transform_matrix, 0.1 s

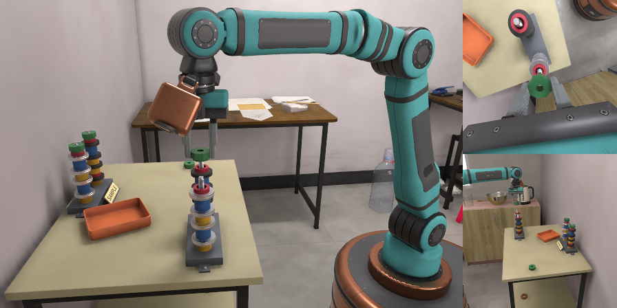R 734 346 248, 0 0 -100, -100 6 0, 38. Camera 669 1002 489, 1 -94 -35, -100 0 -1
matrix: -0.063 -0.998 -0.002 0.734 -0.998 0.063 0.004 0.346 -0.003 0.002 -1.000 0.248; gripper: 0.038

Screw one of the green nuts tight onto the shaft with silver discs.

matrix: -0.063 -0.998 -0.002 0.734 -0.998 0.063 0.004 0.346 -0.003 0.002 -1.000 0.222; gripper: 0.028
